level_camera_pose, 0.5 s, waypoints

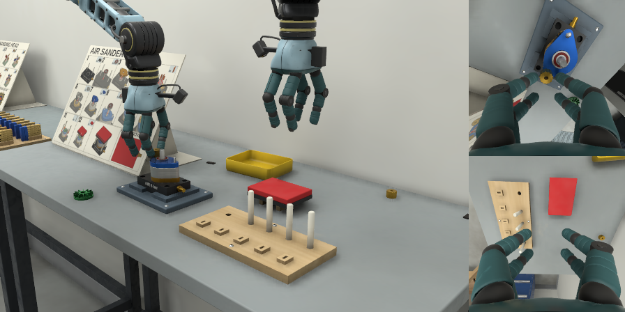R 102 189 837, 0 100 0, 68 0 74, 44, tips 18 -30 131, 19 30 131, -19 31 131, -19 -31 131. L -181 285 994, -1 100 1, -33 1 -94, 25, tips 19 20 131, 19 -21 131, -19 -21 131, -19 21 131. Base. Camera 1258, 0 29 96, 100 1 0
R526547459500600500568500574044t500500500i500500500m500500500r500500500 L455571499499600501467501406025t500500500i500500500m500500500r500500500 B500500500

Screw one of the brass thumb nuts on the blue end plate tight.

R526547459499600501568500573044t501499500i500501500 L455571499499600501467501406014t500493500i500503499m500510500r500492500
